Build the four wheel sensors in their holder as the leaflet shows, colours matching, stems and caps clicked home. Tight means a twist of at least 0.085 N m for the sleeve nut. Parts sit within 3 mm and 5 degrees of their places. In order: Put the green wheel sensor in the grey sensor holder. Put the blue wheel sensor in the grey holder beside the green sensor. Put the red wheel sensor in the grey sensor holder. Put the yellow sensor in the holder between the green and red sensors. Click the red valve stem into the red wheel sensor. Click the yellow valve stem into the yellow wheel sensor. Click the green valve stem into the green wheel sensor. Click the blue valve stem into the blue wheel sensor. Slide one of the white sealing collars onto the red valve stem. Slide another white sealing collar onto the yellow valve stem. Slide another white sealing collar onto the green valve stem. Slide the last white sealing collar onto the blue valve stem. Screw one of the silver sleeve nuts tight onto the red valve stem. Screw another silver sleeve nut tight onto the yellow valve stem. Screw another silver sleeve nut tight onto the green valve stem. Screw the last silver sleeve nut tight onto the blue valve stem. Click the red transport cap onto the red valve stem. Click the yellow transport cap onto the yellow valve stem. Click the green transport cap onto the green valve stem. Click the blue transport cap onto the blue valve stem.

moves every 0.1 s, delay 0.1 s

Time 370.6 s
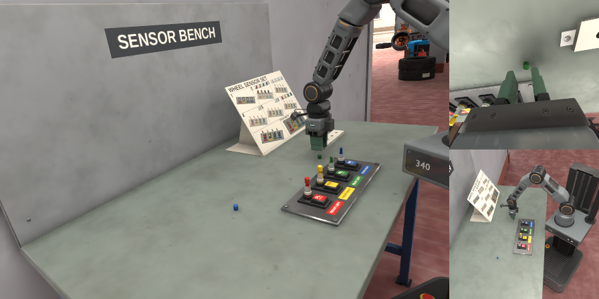C520 R571599494499600500565500576028e602480454

hold
hold
R500500500
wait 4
R500502500
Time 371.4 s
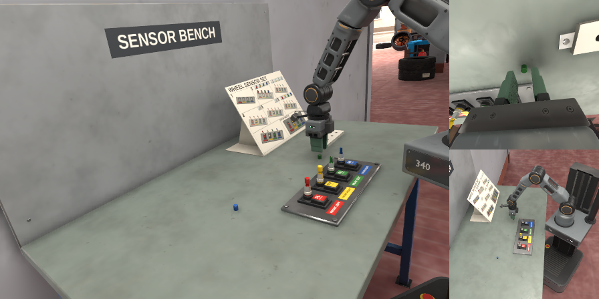C520 R571600495499600501565500576028e601482455

R500506500
R500513500
R500517500
R500514500
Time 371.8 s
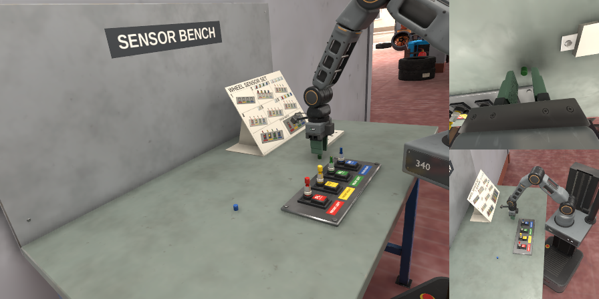C520 R571602495499600501565500576028e600484457

R500509500
hold
hold
R500500500500501500472
